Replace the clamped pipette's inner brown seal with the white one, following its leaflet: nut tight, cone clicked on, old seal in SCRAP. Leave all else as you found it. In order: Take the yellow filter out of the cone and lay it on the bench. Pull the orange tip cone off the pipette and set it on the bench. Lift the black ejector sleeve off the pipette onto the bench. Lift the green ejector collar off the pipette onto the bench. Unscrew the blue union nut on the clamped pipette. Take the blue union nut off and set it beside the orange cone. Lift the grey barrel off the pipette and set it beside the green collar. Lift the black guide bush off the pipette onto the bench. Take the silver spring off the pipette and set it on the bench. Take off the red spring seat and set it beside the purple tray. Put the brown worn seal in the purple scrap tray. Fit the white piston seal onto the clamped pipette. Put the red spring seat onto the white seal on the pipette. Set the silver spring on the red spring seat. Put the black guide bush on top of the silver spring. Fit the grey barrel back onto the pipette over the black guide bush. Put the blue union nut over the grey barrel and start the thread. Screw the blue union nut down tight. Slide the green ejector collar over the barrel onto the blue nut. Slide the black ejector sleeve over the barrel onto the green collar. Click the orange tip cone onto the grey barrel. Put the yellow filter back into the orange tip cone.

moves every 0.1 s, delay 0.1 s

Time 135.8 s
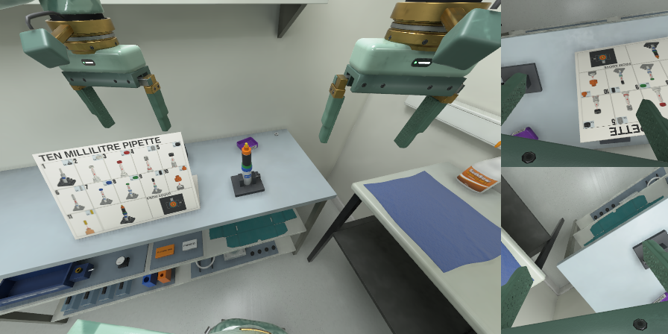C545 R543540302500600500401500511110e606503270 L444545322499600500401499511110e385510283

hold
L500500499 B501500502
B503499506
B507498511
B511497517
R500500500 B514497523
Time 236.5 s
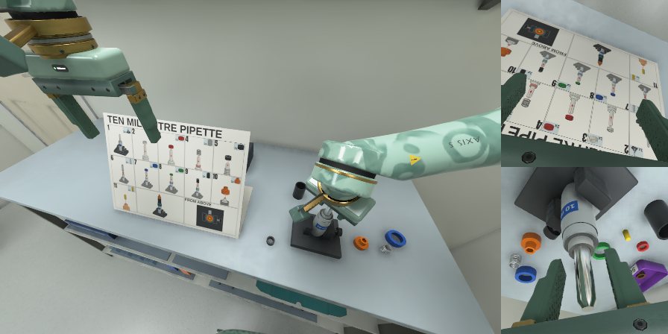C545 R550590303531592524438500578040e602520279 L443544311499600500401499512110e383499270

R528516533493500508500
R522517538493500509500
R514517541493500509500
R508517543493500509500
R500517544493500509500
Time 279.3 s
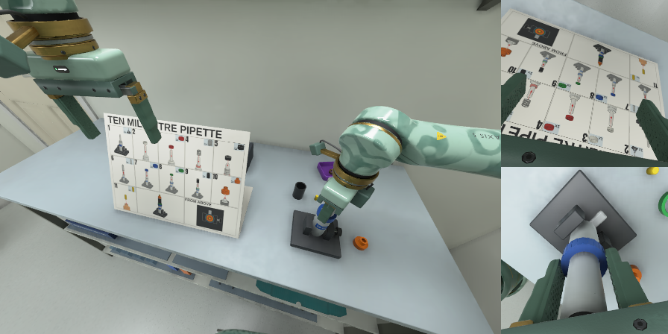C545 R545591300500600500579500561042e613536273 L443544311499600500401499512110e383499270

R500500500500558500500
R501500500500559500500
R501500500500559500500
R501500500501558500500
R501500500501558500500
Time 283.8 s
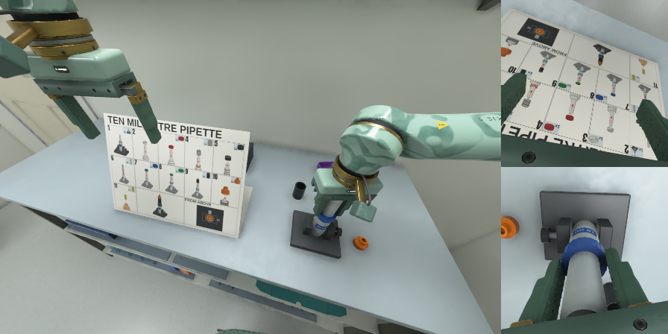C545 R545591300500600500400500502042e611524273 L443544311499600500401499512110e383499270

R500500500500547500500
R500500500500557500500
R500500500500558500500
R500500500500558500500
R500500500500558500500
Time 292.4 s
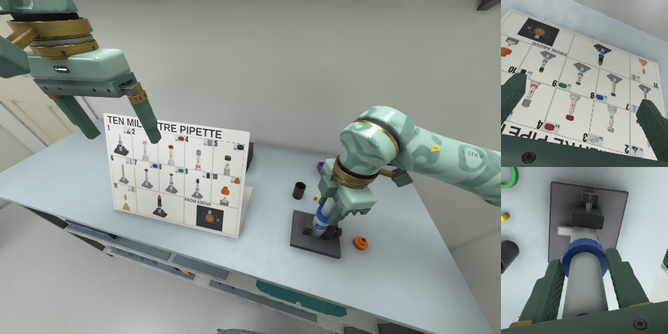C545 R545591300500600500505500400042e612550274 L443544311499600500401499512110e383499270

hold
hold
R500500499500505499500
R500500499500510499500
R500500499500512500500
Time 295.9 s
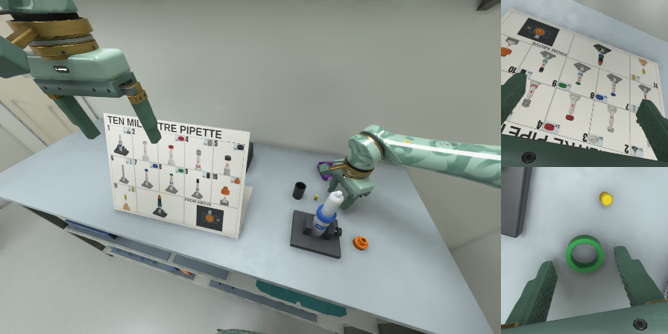C545 R568614325500600500468500595058e614541272 L443544311499600500401499512110e383499270

hold
hold
hold
R500506499
R500513499
R500512499
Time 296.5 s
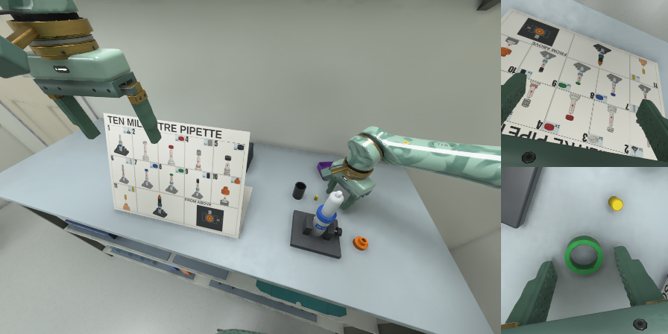C545 R569616325500600500460500591058e614541272 L443544311499600500401499512110e383499270

R500507500
R500503499
hold
hold
R500499500500500500460
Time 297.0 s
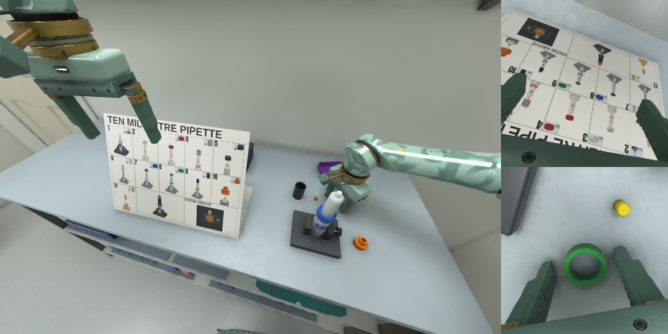C545 R569620325500600500460500592058e614543273 L443544311499600500401499512110e383499270

R500499500500500500460
R500499500500500500460
hold
hold
R500500499
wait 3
R498489498
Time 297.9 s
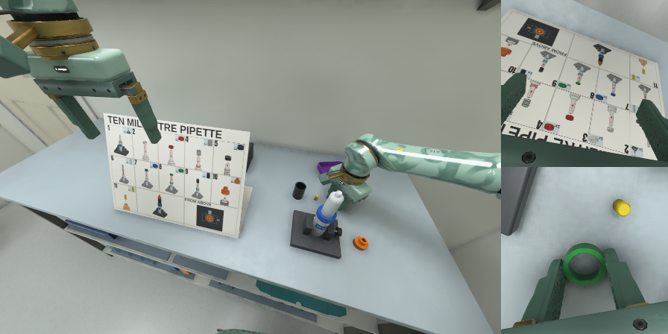C545 R569620325500600500460500592038e614543273 L443544311499600500401499512110e383499270

R496476496
R493464492500498500500
R490456489500496500500
R488452487500496500500
R487452486499495500500
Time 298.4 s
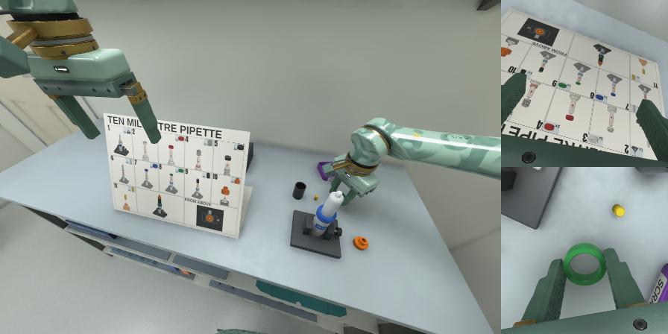C545 R566605322500600501457500590038e615536271 L443544311499600500401499512110e383499270

R486452486499495500500
R486452485499495500500
R485452484500495500500
R484454483499495501500
R482458480499495501500
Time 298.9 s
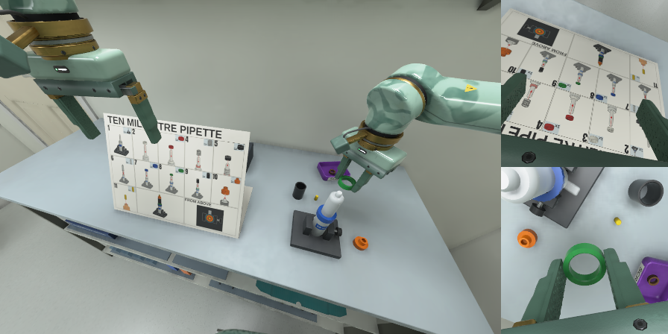C545 R559579314500600501449499586038e615522268 L443544311499600500401499512110e383499270

R479463478499495500500
R477477476500495500500
R478492476500495500500
R484504482499495500500
R490510489499495501500
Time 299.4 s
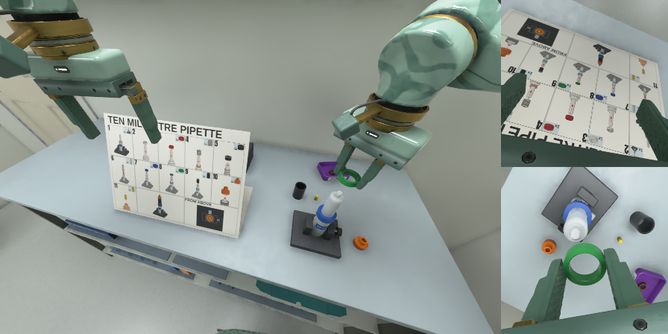C545 R548564302500600501441500581038e612514268 L443544311499600500401499512110e383499271

R495508495
hold
hold
hold
R500510499
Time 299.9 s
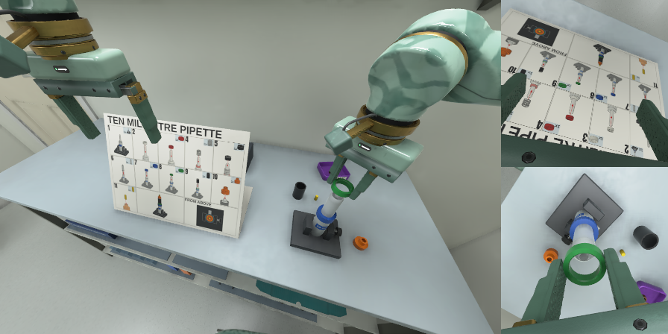C545 R545567299500600500438500578038e611516270 L443544311499600500401499512110e383499270

R500522499
R500530499
R500532499
R500532499
R500530499
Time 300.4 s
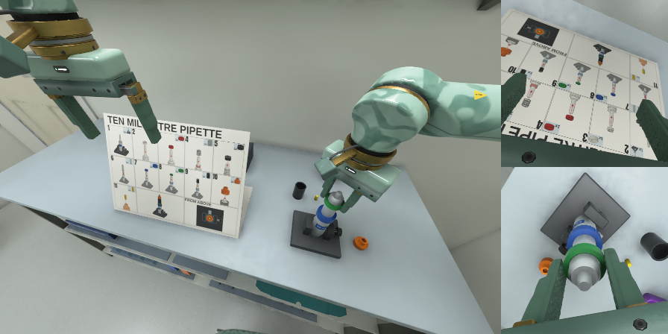C545 R545581299500600500438500578038e612522271 L443544311499600500401499512110e383499270

R500522499
R500513499
R500506499
hold
hold
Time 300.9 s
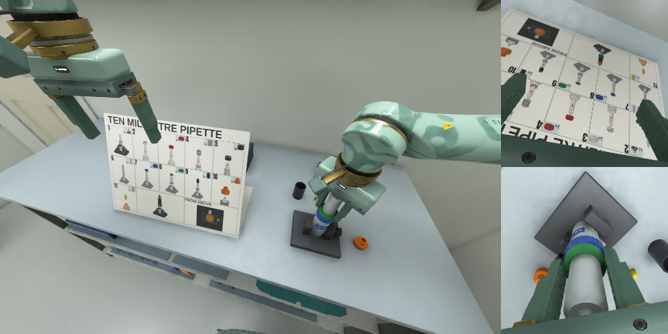C545 R545589299500600500438500578038e612527273 L443544311499600500401499512110e383499270

R500501499
R500500499500500500519
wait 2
R500499500
R500497500
R500487500
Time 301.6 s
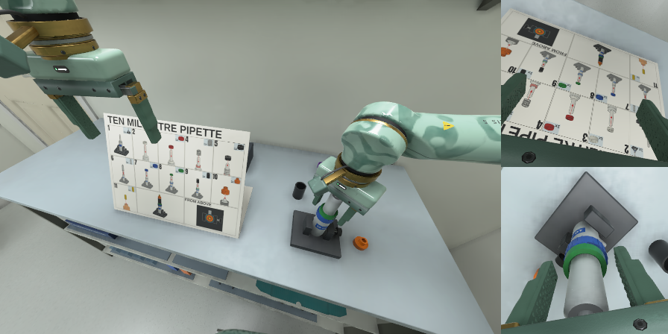C545 R545589299500600500438500578057e612527273 L443544311499600500401499512110e383499270

R500475500
R499461501
R499452503500500500496
R499451506
R499457509
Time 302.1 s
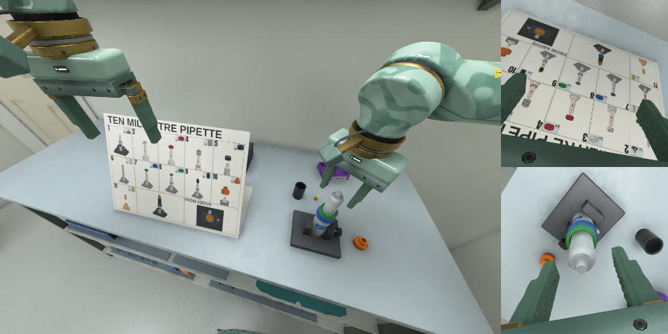C545 R545571300500600500438500578053e612519271 L443544311499600500401499512110e383499270

R497475515
R496495521
R496516527500500499500
R496532531
R495541531
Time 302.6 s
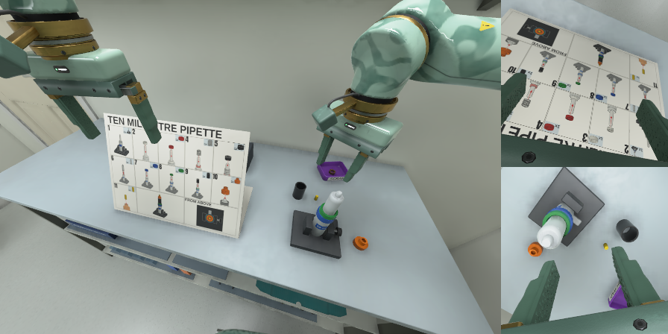C545 R543567312500600499438501578053e606514274 L443544311499600500401499512110e383499270

R495545529
R496546527
R496547525
R496546523
R497543522
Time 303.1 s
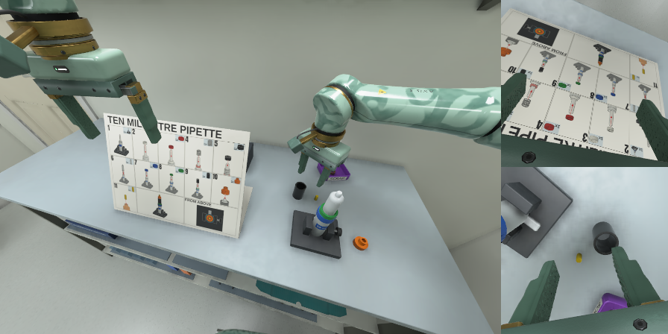C545 R541591327500600499438501578053e599527283 L443544311499600500401499512110e383499270

R498533516
R499523510
R499511504
R500503501
hold
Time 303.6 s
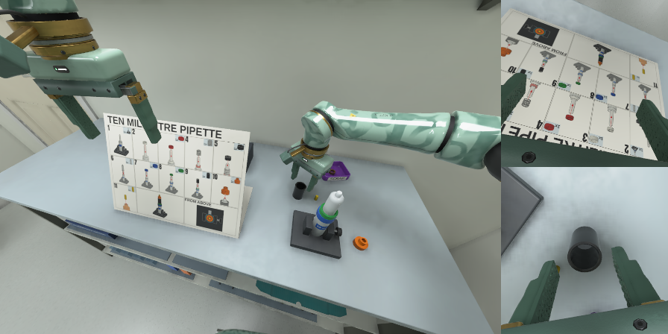C545 R540604334500600500438500578053e594536287 L443544311499600500401499512110e383499270

hold
R500509499
R500518499
R500520499
R500518500
R500512500
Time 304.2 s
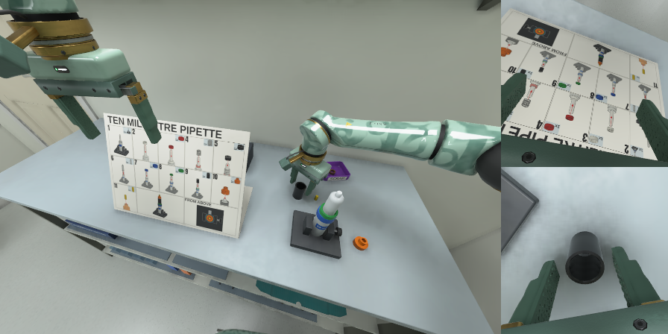C545 R540610334500600500438500578053e593539287 L443544311499600500401499512110e383499270

R500507499
hold
hold
R500499500500500500460
R500499500500500499460
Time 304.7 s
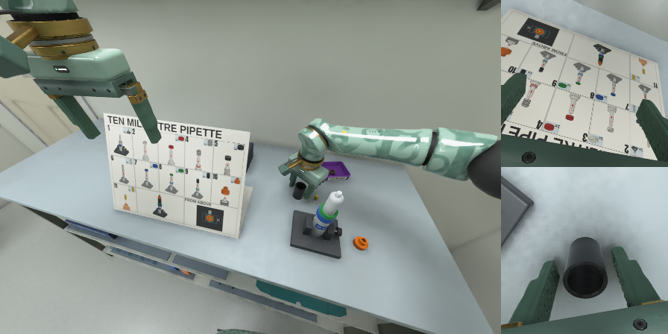C545 R540614334500600500438500578053e593542288 L443544311499600500401499512110e383499270

R500499499500499499460
R500499499501500500490
R500499500501500501490
R500500500500500500490
hold
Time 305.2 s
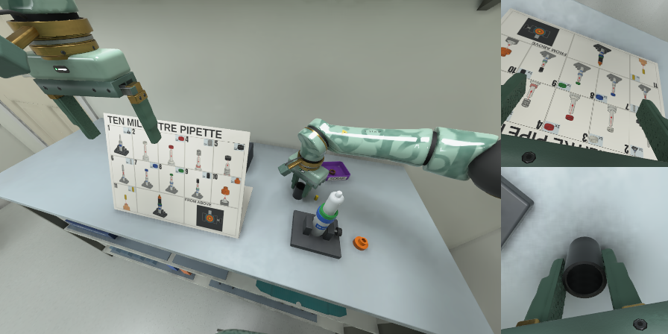C545 R540614334500600500438500578035e593541288 L443544311499600500401499512110e383499270

hold
hold
hold
R500489497
R500476494
R501464489
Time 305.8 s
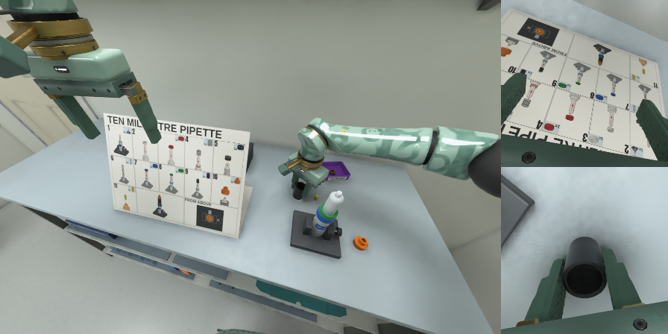C545 R540612333500600500438500578035e593540287 L443544311499600500401499512110e383499270

R503456485
R503452483
R503451482
R503452481
R503452480499500501500
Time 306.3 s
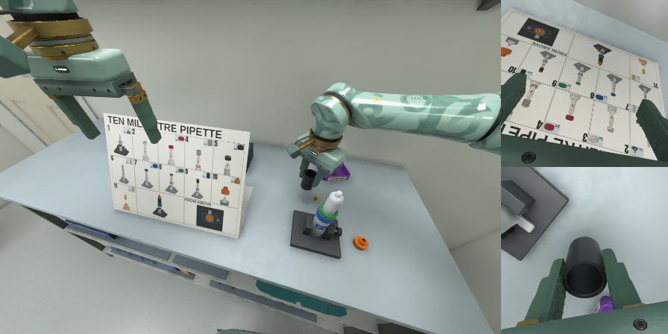C545 R541589326500600501438499578035e599526283 L443544311499600500401499512110e383499270

R503452479
R503454477
R504458474
R505463471
R505477468
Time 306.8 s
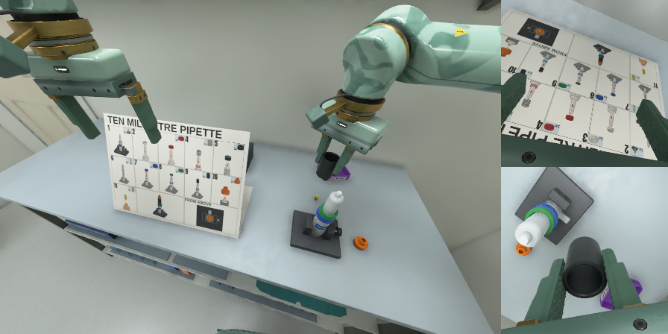C545 R543565313500600501438499578035e605513275 L443544311499600500401499512110e383499270

R505492468
R504504476
R502510485
R501508493
hold
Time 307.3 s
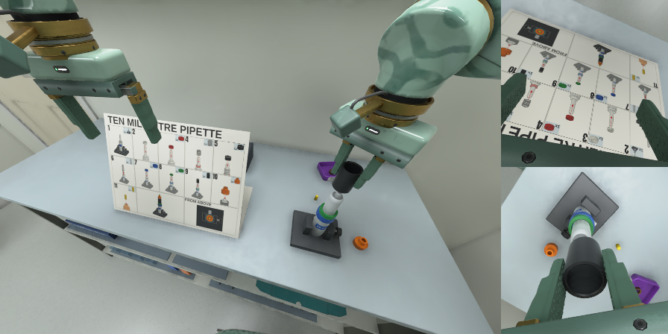C545 R545561300500600501438500578035e610512269 L443544311499600500401499512110e383499270

hold
hold
R500509500
R500519499
R500526499
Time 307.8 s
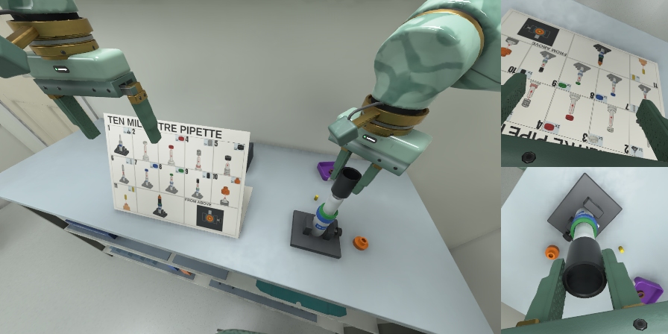C545 R545565299500600500438500578035e611513269 L443544311499600500401499512110e383499270

R500528499
R500528499
R500526499
R500518499
R500510500
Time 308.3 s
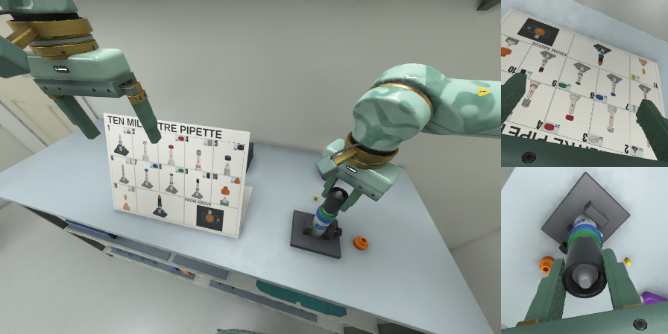C545 R545579299500600500438500578035e612521271 L443544311499600500401499512110e383499270

R500504500
hold
hold
R500501499500500500519
hold
hold
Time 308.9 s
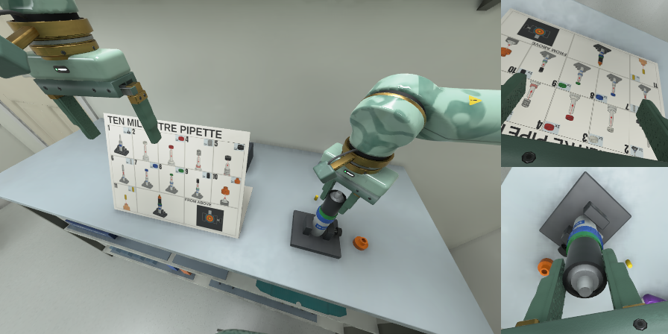C545 R545581299500600500438500578049e612522271 L443544311499600500401499512110e383499270

hold
R500497500
R500487500
R500475500
R504465499
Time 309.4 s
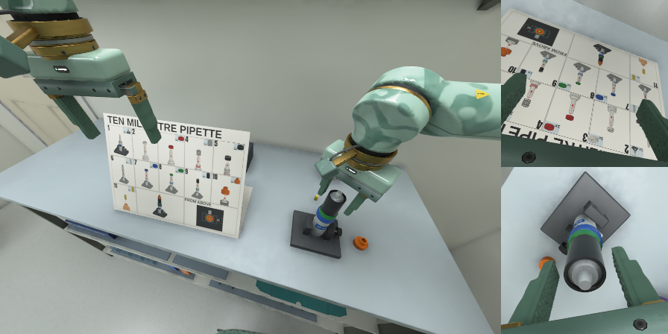C545 R545578299500600500438500578054e612521271 L443544311499600500401499512110e383499270

R509462497500500500480
R519475495
R528493493
R534515491
R536531491
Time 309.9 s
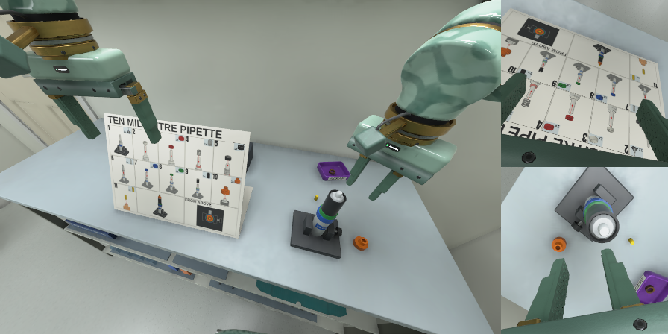C545 R555566297500600501438499578034e617515263 L443544311499600500401499512110e383499270

R533541491
R529545492
R524547493
R520549494
R514550495500500499500
